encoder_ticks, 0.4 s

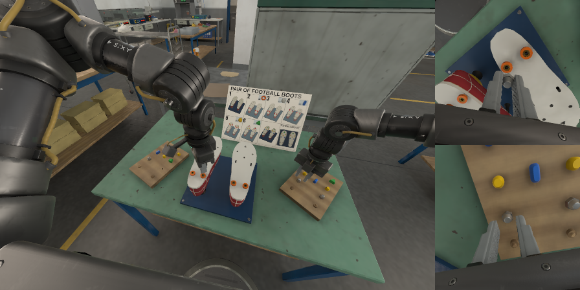R joints 103 35 -121 99 -65 7 13, 532 -289 59, 0 0 -100, -64 -77 0, 25. L joints 120 17 -106 125 -68 19 141, 408 110 202, 0 0 -100, 84 54 0, 15. Torso joints 675. Base. Camera 131 13 593, 70 12 -71, 16 -99 0
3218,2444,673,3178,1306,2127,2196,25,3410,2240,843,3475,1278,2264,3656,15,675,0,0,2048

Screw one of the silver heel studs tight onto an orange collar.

3218,2445,673,3179,1307,2126,2197,25,3408,2236,844,3475,1278,2263,3658,0,675,0,0,2048
